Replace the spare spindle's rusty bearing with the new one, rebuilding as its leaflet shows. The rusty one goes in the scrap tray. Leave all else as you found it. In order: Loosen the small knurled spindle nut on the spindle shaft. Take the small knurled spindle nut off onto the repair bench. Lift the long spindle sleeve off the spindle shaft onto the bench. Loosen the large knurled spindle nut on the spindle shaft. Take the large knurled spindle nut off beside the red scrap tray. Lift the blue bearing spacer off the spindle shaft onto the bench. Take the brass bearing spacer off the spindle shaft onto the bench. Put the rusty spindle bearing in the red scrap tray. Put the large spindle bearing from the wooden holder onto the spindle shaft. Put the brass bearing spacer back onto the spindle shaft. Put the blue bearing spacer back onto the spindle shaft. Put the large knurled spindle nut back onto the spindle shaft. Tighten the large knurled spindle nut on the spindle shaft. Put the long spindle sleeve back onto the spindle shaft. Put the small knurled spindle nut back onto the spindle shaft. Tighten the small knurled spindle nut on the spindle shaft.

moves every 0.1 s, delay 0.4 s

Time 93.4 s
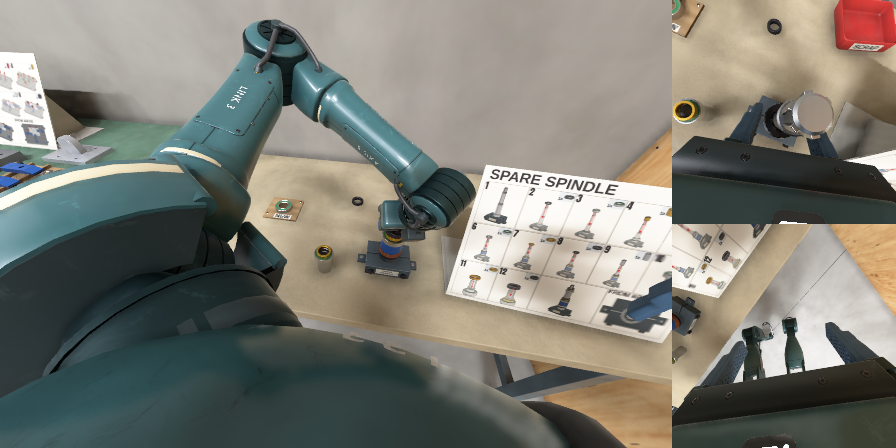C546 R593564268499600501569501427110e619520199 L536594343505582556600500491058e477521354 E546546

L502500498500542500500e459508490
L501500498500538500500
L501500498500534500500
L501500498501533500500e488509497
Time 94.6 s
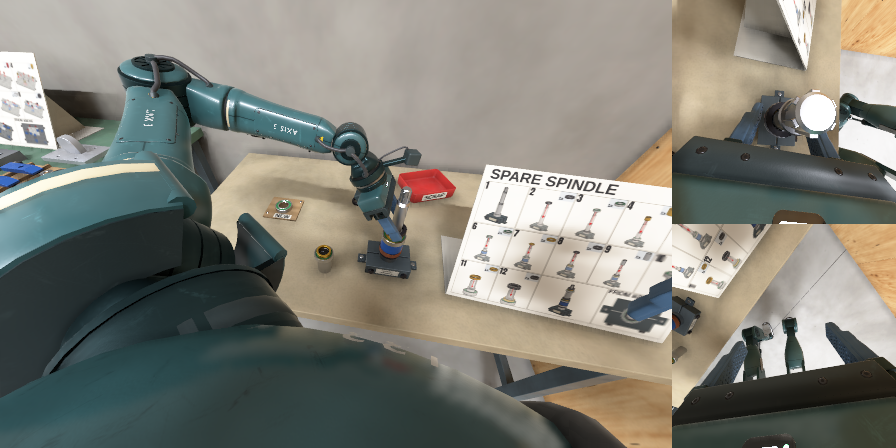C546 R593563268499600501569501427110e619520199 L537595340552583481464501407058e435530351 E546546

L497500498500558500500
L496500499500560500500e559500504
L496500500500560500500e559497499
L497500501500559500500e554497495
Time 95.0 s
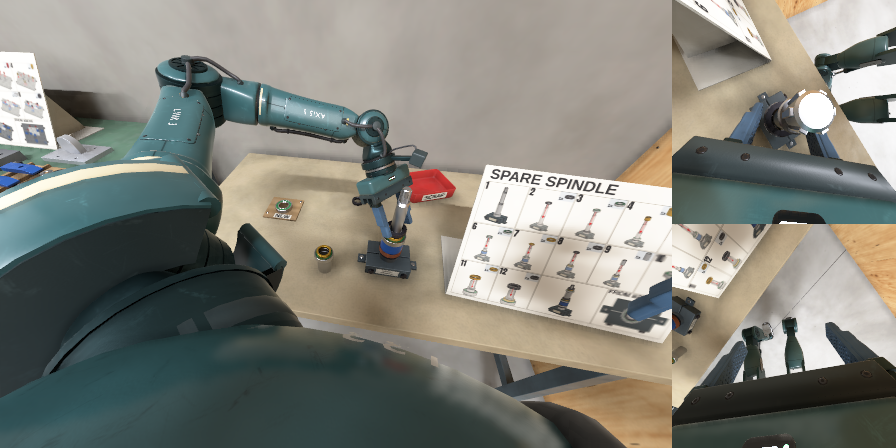C546 R593563268500600501569501427110e619520199 L536595339529583453415500448058e448531355 E546546

L496501502500559500500
L497500503501560500500e541494490
L498500503501553500500
L499499503501541500500
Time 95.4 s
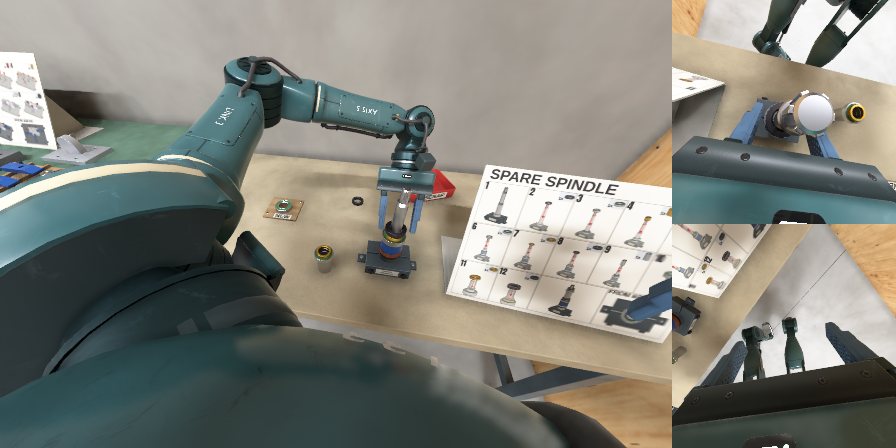C546 R592563268500600501569501427110e619520199 L535594339484583447405500530058e471531356 E546546

L499500502500525500460
L500501501500511500460
L500500500500497500460
L500500499500484500460
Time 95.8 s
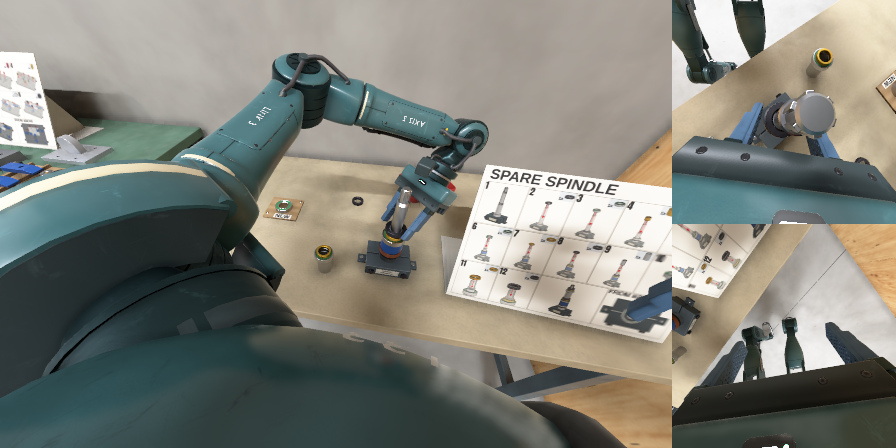C546 R592564268499600501569501427110e619520199 L534594339450583477458500591058e488530353 E546546

L500500498500468500490
L501500497500453500490e477502507
L502500497500444500490
L503500498500440500500
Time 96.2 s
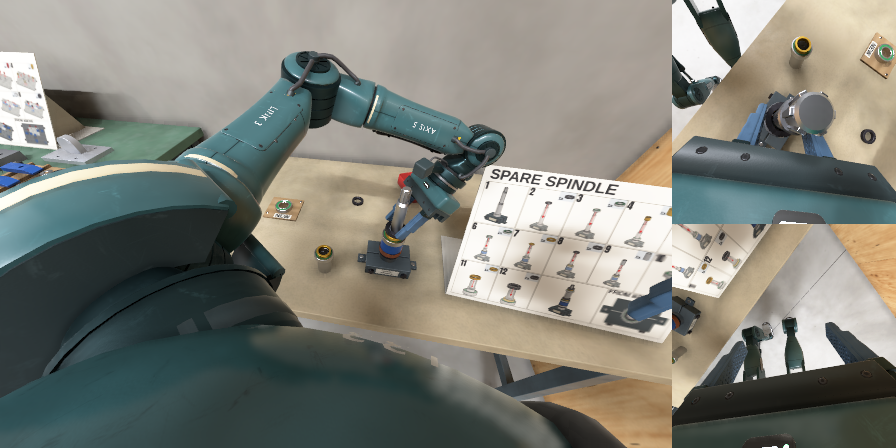C546 R592563268499600501569501427110e619520199 L534594340446583488477499597047e491529352 E546546

L503500498500440500500e448502507
L504500499500441500500
L504501500500441500500
L504501501500441500500e441500494
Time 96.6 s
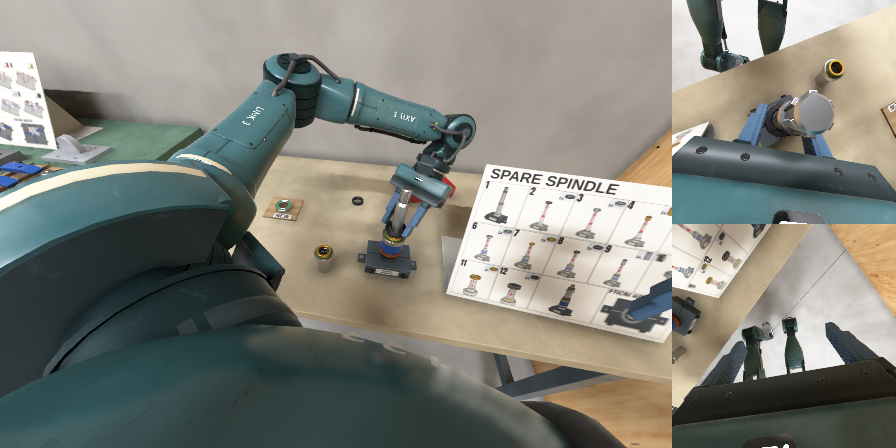C546 R592563268499600501569501427110e619520199 L534594339463583459426500567046e482531355 E546546

L503501502500442500500e445498490
L503501502500446500500
L502501503500451500500
L501501503500457499500
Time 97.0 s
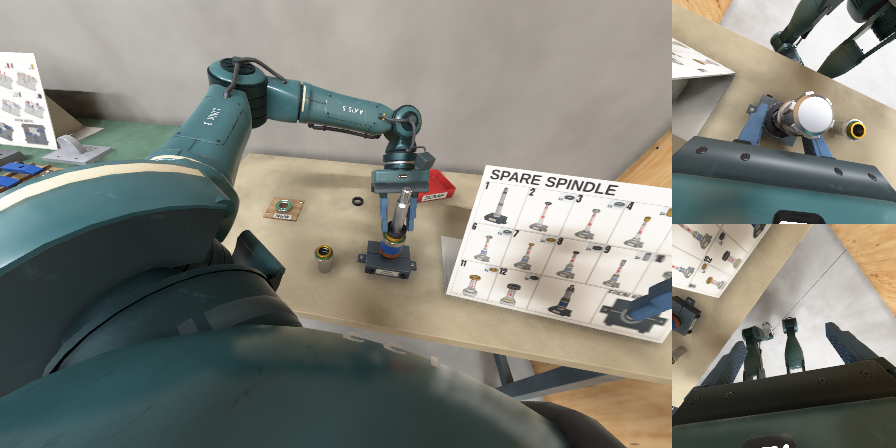C546 R593564268499600501569501427110e619520199 L536595339507583445401500486046e459532357 E546546

L501501503500461499500
L501501503500464500500
L500501503500465500500e494507498
L500501503500464500500e499513501
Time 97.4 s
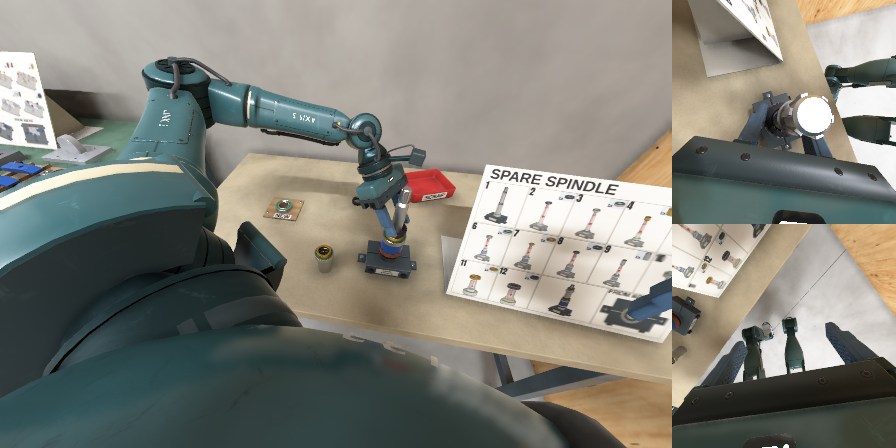C546 R593563268499600501569501427110e619520199 L537594340544583467440500420046e439532352 E546546

L500501503500463500500
L499501503500462500500
L499501503500460500500
L499501503500458500500
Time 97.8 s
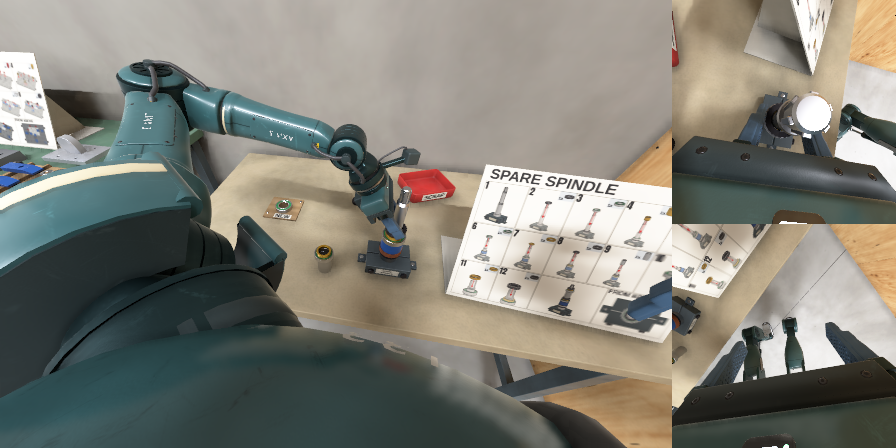C546 R593563268499600501569501427110e619520199 L537594341556583495490501400046e433533350 E546546

L498501503499453500500
L497501503499448500500
L497501503499443500500e572497505
L497501502500441500500
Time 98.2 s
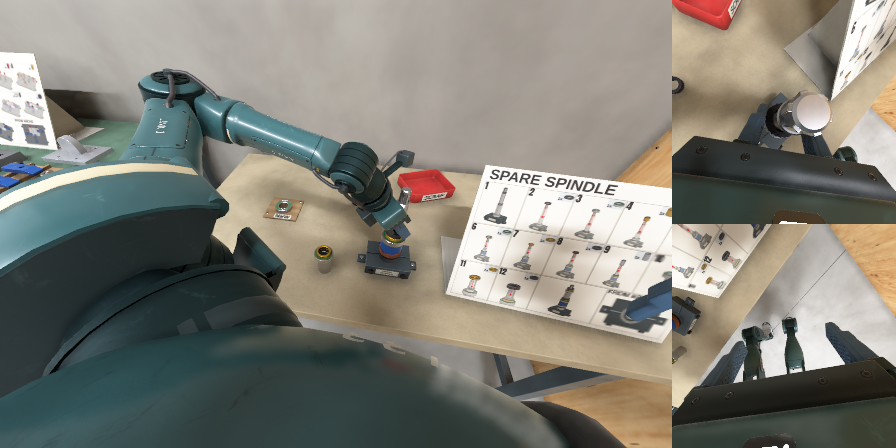C546 R592564268499600501569501427110e619520199 L537594342551582526544501410046e440535353 E546546

L496500501500441500500e560494494
L496500499500441500500e553478488
L497499499500448500500e540469486
L498498498500460500500e527477488
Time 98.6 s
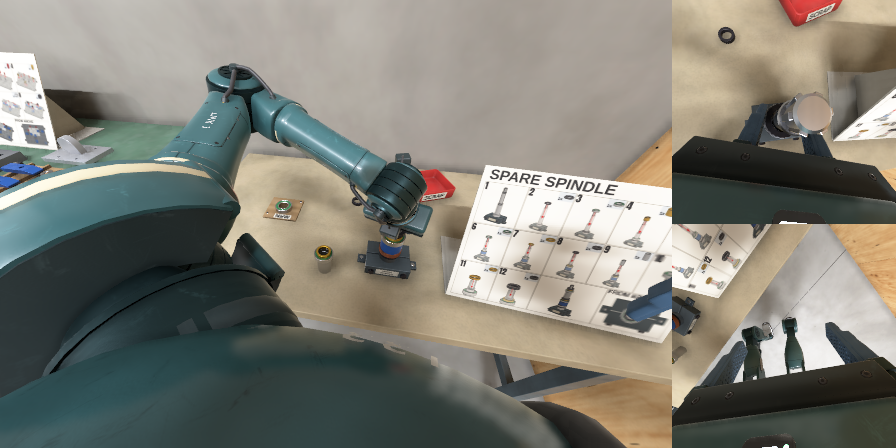C546 R592564268500600501569501427110e619520199 L536594342521582553593500463046e465534357 E546546

L499498499500476499500
L500499499500490499500
hold
L500499500500500500500
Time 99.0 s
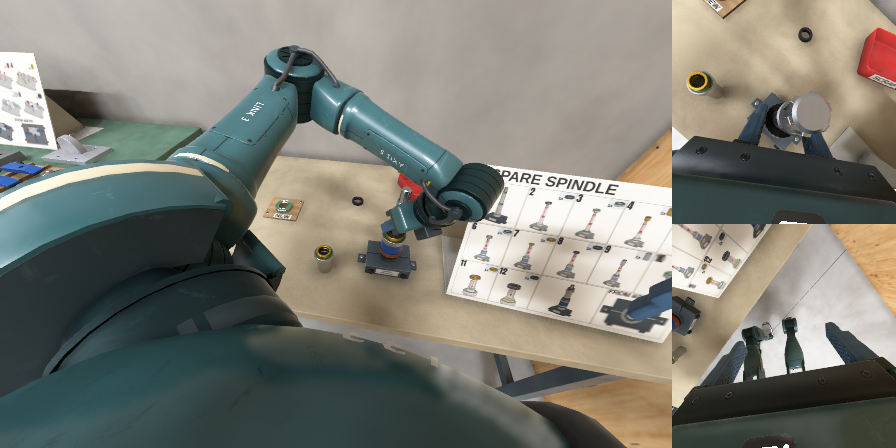C546 R592563268500600501569501427110e619520199 L535594342476583551591500542046e487527353 E546546

hold
L501497500500504500500e499494499
L501494500500511500500
L501487501500524500500
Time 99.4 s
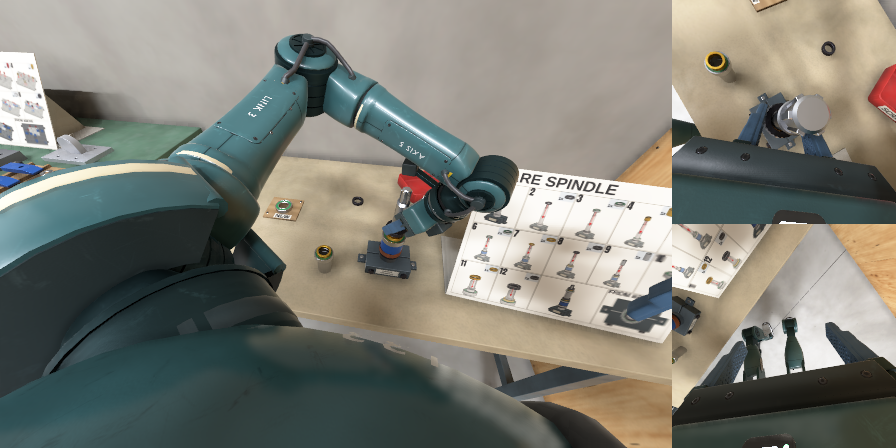C546 R593564268500600501569501427110e619520199 L534594342466583545579499561046e490525351 E546546

L502479502500538500500
L503473501500548500500
L503470500500553500500e449483503
L503469500500554500500
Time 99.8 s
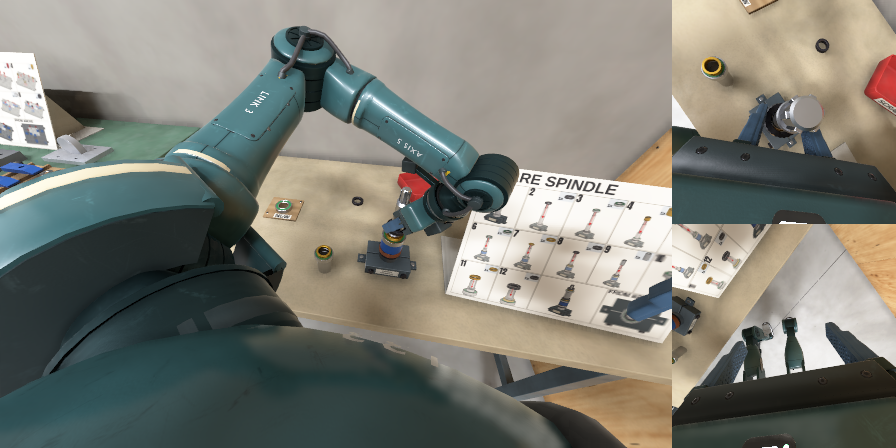C546 R592564268499600501569501427110e619520199 L535592342471583548585499552046e489523351 E546546

L503469499500555501500
L503471498501553501500
L502473498501550500500e437515492
L502474498500547500500e446517490
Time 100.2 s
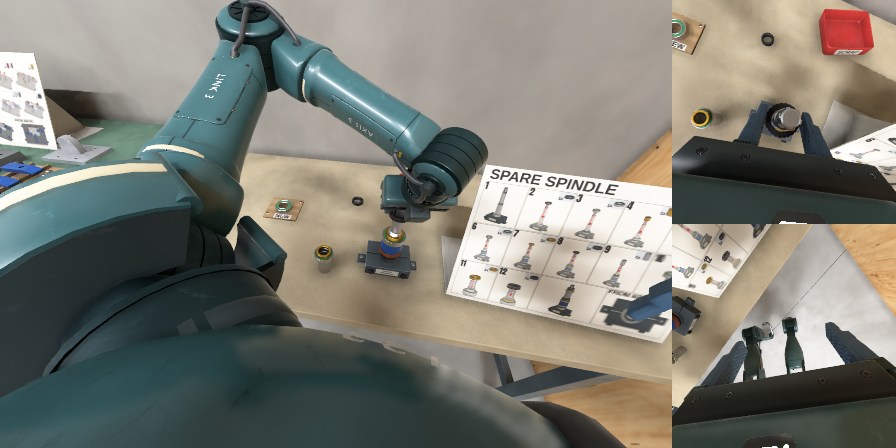C546 R593564268499600501569501427110e619520199 L536580342509583556599499485046e474516353 E546546

L502475498500546500500e458517490
L501475498500545500500e471514492
L501476500501543500500
L501478504501541500500
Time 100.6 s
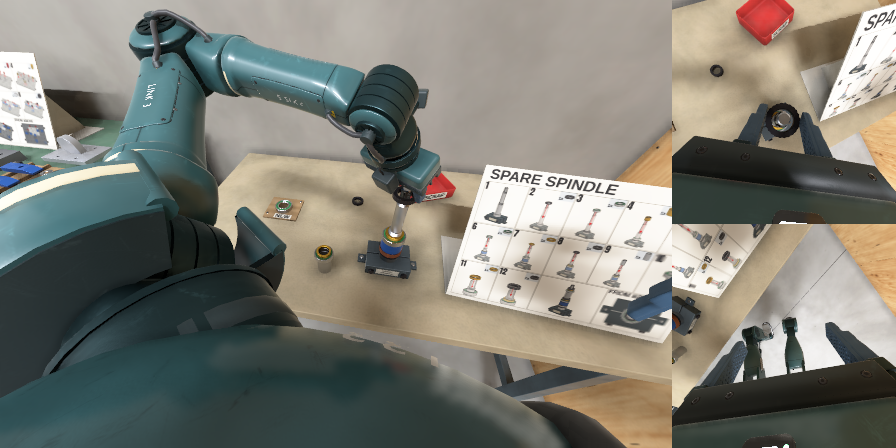C546 R593563268499600501569501427110e619520199 L537568342544583535562501422046e446519352 E546546

L503486516500530500500
L506493531500517500500
L508501543500508500500
L509506550
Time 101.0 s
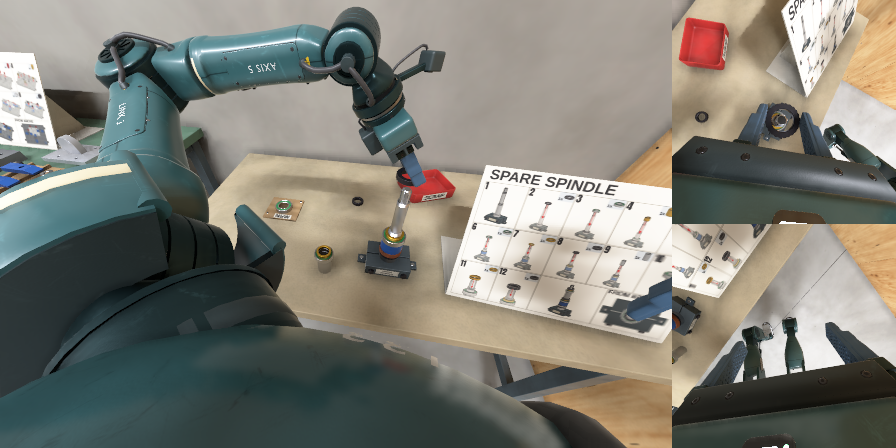C546 R593564268499600501569501427110e619520199 L537558341556583503503501400046e433525349 E546546

L509513551501502500500
L509518551501503500500e520500507
L508525548501503500500e521501507
L508530545501502500500
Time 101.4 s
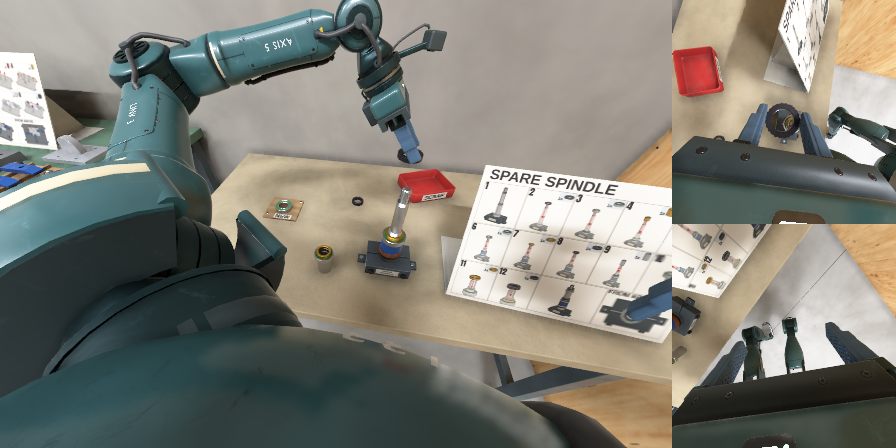C546 R592564268499600501569501427110e619520199 L540556355555583488480500402046e436526350 E546546

L507536539501502500500
L506541535500503500500
L505546529500503500500
L505549525501503500500
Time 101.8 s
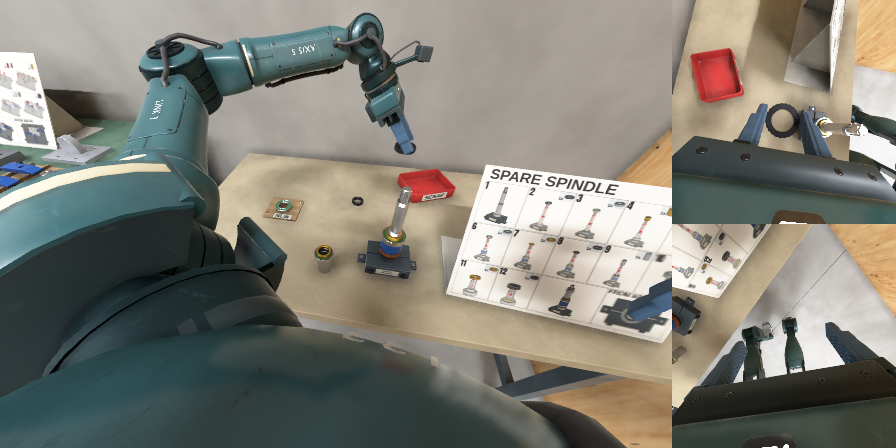C546 R593564268500600501569501427110e619520199 L543564376554583486476500403046e444527353 E546546

L504551520501502500500
L503552515500502500500
L502553511500502500500
L502554509501503500500
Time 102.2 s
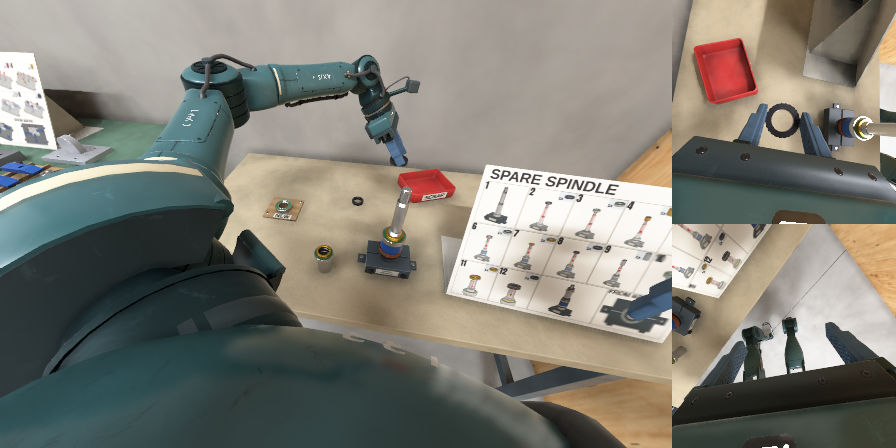C546 R592563268500600501569501427110e619520199 L546582390554583484472500404046e453532356 E546546

L501552506501502500500e520522500
L501550504500502500500
L500540502
L500527500
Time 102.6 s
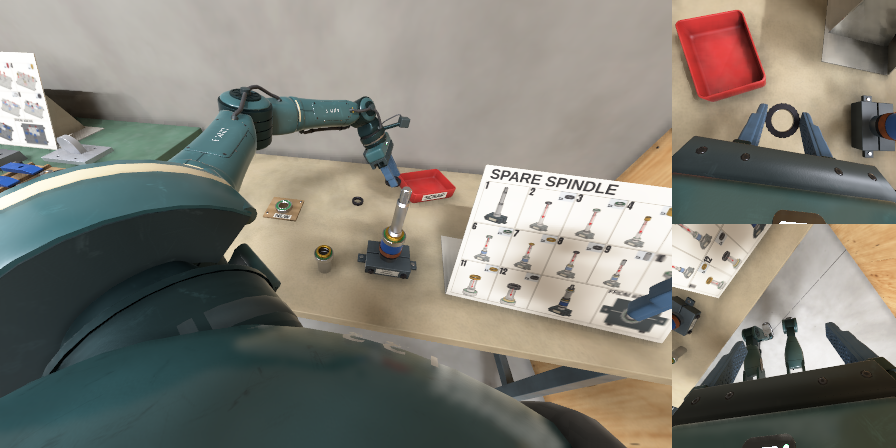C546 R592563268500600501569501427110e619520199 L547604396553583482468500405046e462542357 E546546

L500515500501500500500
L500509500
L500506500
hold
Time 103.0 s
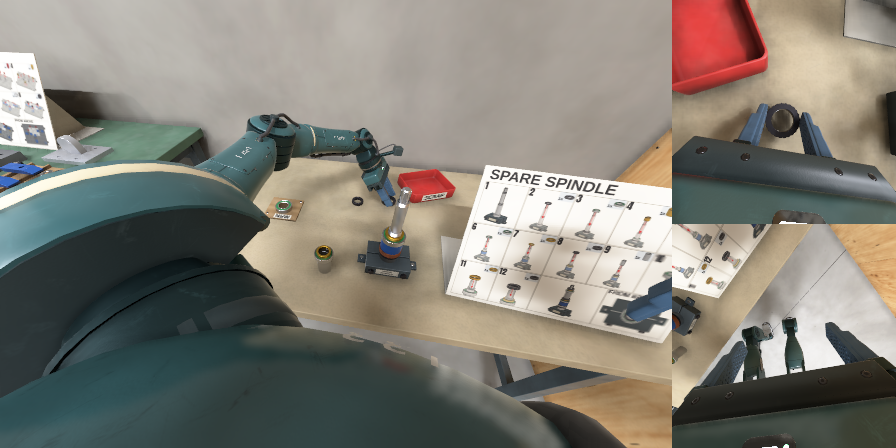C546 R592564268499600501569501427110e619520199 L548624397553583480466500406046e470553356 E546546

hold
L499504500500500501516
hold
hold
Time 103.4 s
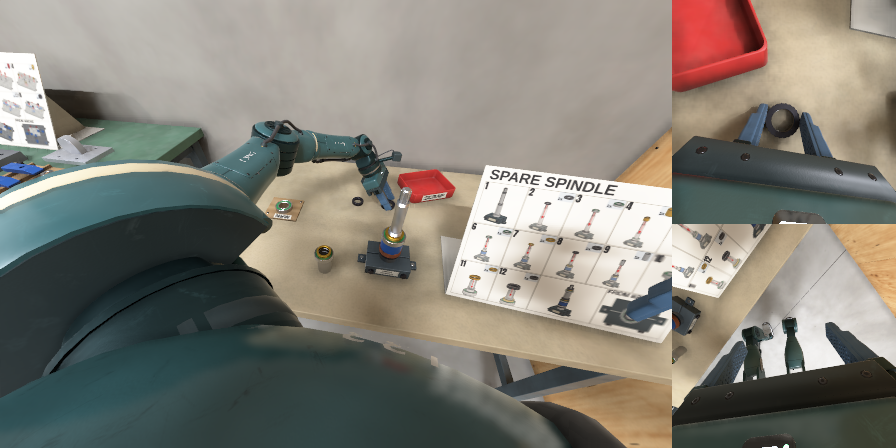C546 R593564268500600501569501427110e619520199 L548626398553582481465500406046e471555356 E546546

hold
L500500500500501500513
L500495499500502499500
L499487499499503497500
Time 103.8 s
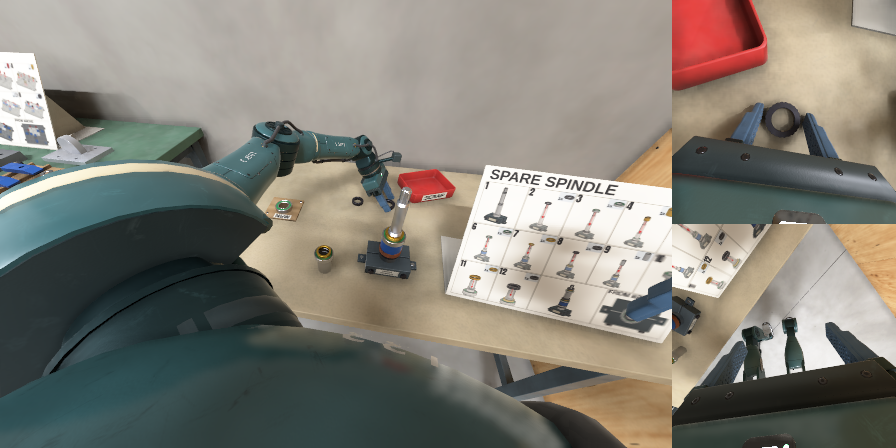C546 R592564268499600501569501427110e619520199 L548627397553583481466500406061e472555356 E546546

L493475495498506495500
L486467489497510494500
L480469479497512493500
L478477468496512493500
